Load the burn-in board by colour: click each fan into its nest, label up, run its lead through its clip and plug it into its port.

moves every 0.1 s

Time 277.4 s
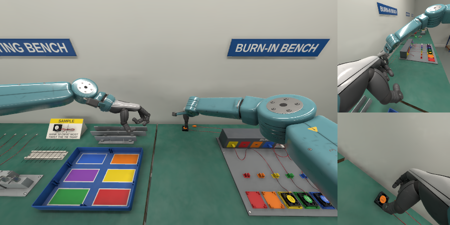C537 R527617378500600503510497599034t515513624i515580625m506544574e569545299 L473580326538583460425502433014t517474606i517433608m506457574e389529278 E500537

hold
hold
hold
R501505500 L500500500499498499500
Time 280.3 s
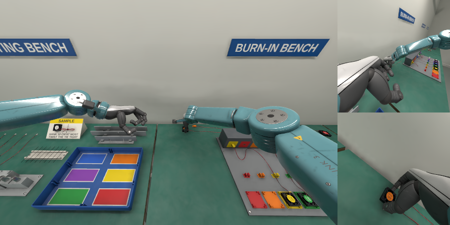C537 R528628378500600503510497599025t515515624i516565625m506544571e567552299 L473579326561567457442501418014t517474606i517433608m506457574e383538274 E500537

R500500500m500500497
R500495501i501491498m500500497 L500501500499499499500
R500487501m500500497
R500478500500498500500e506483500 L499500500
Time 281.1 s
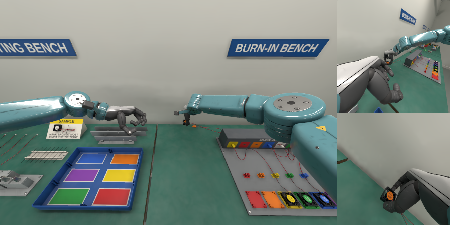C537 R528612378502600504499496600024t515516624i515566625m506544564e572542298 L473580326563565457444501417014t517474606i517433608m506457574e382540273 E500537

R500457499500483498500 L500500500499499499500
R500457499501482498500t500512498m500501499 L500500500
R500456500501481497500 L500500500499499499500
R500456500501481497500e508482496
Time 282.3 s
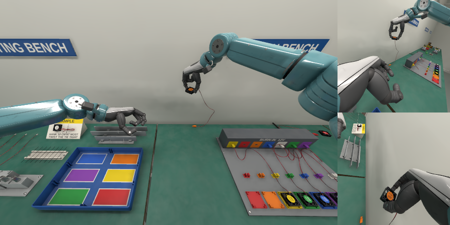C537 R526557374506599514427495568024t515517624i515567625m506545563e582523293 L473580326567561458447501415014t517474606i517433608m506457574e381542272 E500537

R495465478502482499500e506488494 L499500500499499500500
R494465477502482498500e503486494 L499500501499499499500
R494465477502482498500
R494464476502482499500 L500500500500499499500
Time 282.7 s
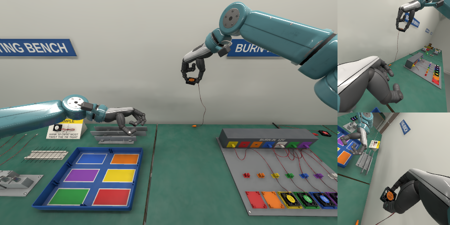C537 R524542364504598519411495546024t515517624i515567625m506545563e583517291 L473580326568560458448500415014t517474606i517433608m506457574e381542271 E500537

R495465477502482500500 L500501499499498499500
R495464477502482500500 L500501500
R494465477502482499500
R494465477502482499500 L500500500500499499500
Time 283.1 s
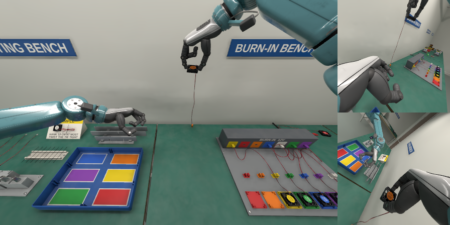C537 R521527354499597522402494520024t515517624i515567625m506545563e582513289 L473580326570559459449500414014t517474606i517433608m506457574e381542271 E500537

R494464477502482500500 L500500500499499499500
R494465477502482500500 L500501500
R494466476502482500500 L501502500
R493470474502482500500e485484493 L503505499500499499500
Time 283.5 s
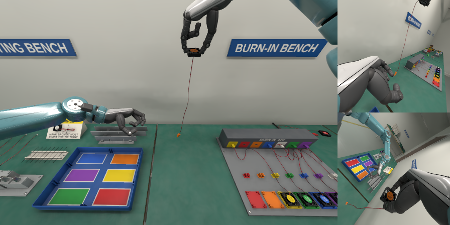C537 R519511344492597525400494493024t515517624i515567625m506545563e575506288 L473580326570558459450500413014t517474606i517433608m506457574e381543271 E500537

R493474471502482501500e491486493 L505508499
R492480467502483501500e500491494 L507511500
R491485464503482501500e506495496 L508513500e504512504
R491489462502482501500e508498497 L509515500e504514504
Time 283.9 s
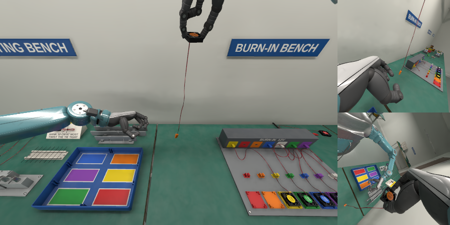C537 R515502330484595526406493467024t515517624i515567625m506545563e574502285 L476584326571557460451500413014t517474606i517433608m506457574e381546272 E500537

R490490460502482501500 L509515500
R490491462502483501500 L508514500
R492492467501485501500 L507512500
R494494474500488501500 L505509500
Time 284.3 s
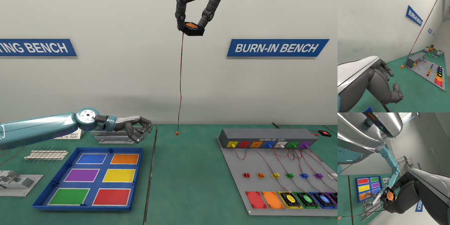C537 R511498315477594524417494445024t515517624i515567625m506545563e577502285 L480590326571557460451500413014t517474606i517433608m506457574e383550274 E500537

R495496483500492501500 L504507500
R497498491500496501500 L502504501
hold
R500500499 L500500500
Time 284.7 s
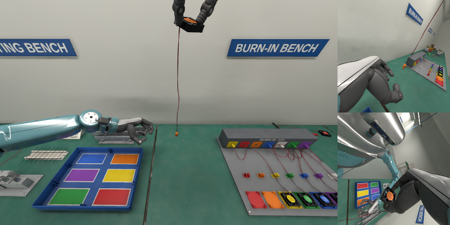C537 R509497309474594522422493438024t515517624i515567625m506545563e576502285 L481592326571557460451500413014t517474606i517433608m506457574e384551275 E500537

hold
hold
hold
hold
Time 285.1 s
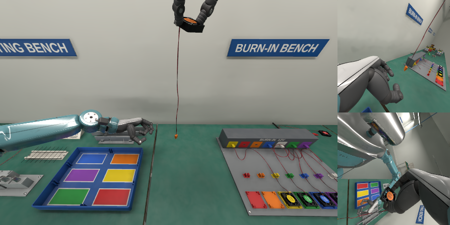C537 R509497309474594522421493439024t515517624i515567625m506545563e577502285 L481592326571557460451500413014t517474606i517433608m506457574e384551275 E500537

hold
hold
hold
hold
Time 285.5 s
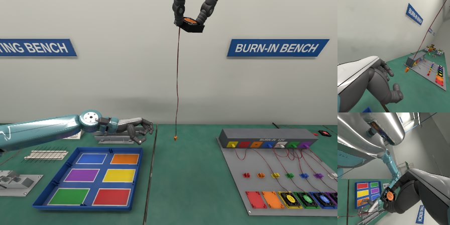C537 R509497309474594522421493439024t515517624i515567625m506545563e577502285 L481592326571557460451500413014t517474606i517433608m506457574e384551275 E500537

hold
hold
hold
hold
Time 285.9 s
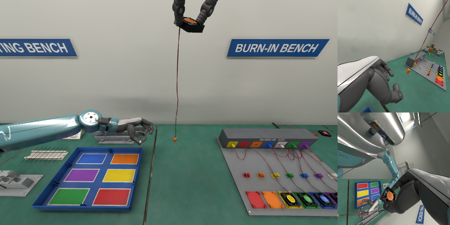C537 R509497309474594522421493439024t515517624i515567625m506545563e577502285 L481592326571557460451500413014t517474606i517433608m506457574e384551275 E500537

hold
hold
hold
hold
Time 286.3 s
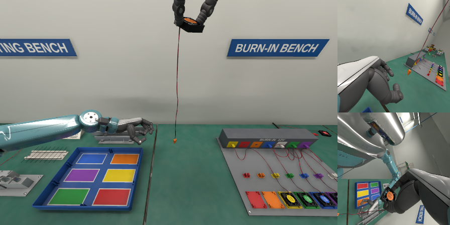C537 R509497309474594522421493439024t515517624i515567625m506545563e577502285 L481592326571557460451500413014t517474606i517433608m506457574e384551275 E500537

hold
hold
hold
hold
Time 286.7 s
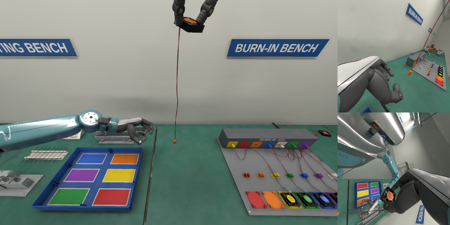C537 R509497309474594522421493439024t515517624i515567625m506545563e577502285 L481592326571557460451500413014t517474606i517433608m506457574e384551275 E500537

hold
hold
hold
hold
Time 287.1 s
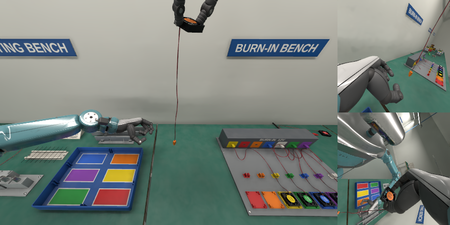C537 R509497309474594522421493439024t515517624i515567625m506545563e577502285 L481592326571557460451500413014t517474606i517433608m506457574e384551275 E500537

hold
Rt500511499i502489497
hold
hold
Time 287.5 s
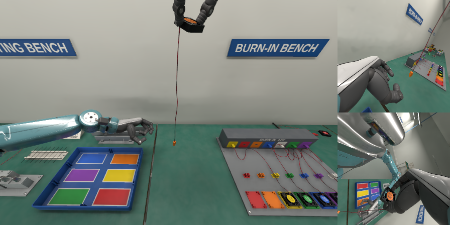C537 R509497309474594522421493439025t514516624i516566625m506545563e577502285 L481592326571557460451500413014t517474606i517433608m506457574e384551275 E500537

hold
hold
hold
hold
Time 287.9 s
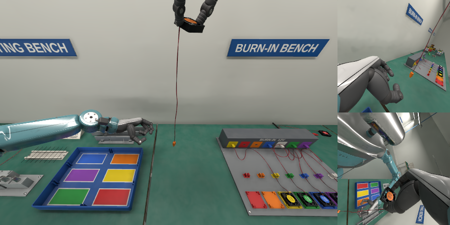C537 R509497309474594522421493439025t514516624i516566625m506545563e577502285 L481592326571557460451500413014t517474606i517433608m506457574e384551275 E500537

hold
hold
hold
hold
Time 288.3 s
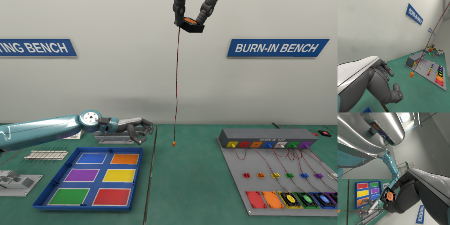C537 R509497309474594522421493439025t514516624i516566625m506545563e577502285 L481592326571557460451500413014t517474606i517433608m506457574e384551275 E500537

hold
hold
L504501500
L510503500
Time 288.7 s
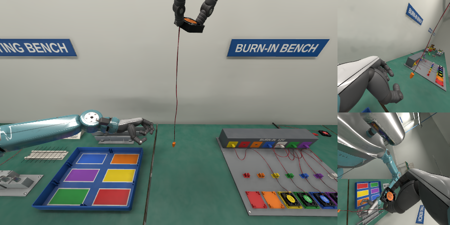C537 R509497309474594522421493439025t514516624i516566625m506545563e577502285 L482593326571557460451500413014t517474606i517433608m506457574e385551275 E500537

L517505499501501500500
L523507499
L528508499501501500500
Rt502512498 L530508499501501500500
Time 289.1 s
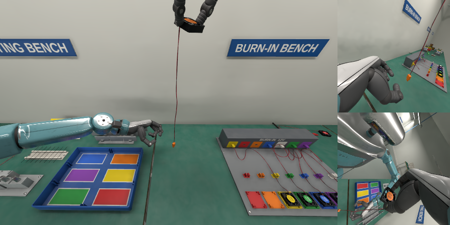C537 R509497309474594522421493439025t514516624i516566625m506545563e577502285 L492595325571558459449501414014t517474606i517433608m506457574e390552280 E500537

L529508499502501500500
L526508499
L519506499e513499510
L512503500501500499500e509498507
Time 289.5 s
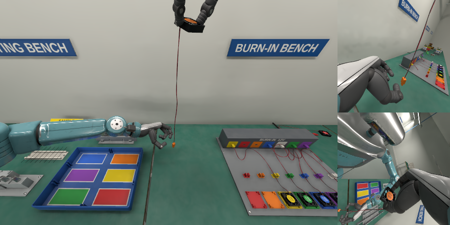C537 R509497309474594522421493439024t515516624i516566625m506545563e576502285 L502598325570558460449503414014t517474606i517433608m506457574e397553285 E500537

R500500500 L506501500e504499503
Le501500501
hold
hold
hold
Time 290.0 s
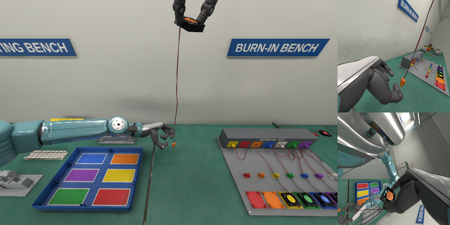C537 R509497309474594522421493439024t515516624i516566625m506545563e576502285 L503598325571558460449504414014t517474606i517433608m506457574e398552286 E500537

hold
L502500497499502501500
L505500494499504501500
L509501491499505501500
L511501489499504501500
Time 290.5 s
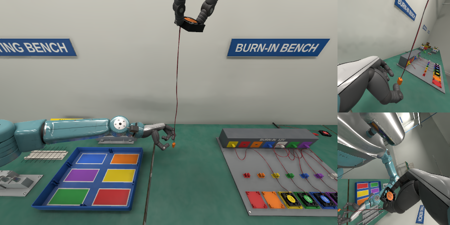C537 R509497309474594522421493439024t515516624i516566625m506545563e576502285 L505598322568559456445502417014t517474606i517433608m506457574e399552287 E500537

L510500490
L507500493500501500500
hold
hold
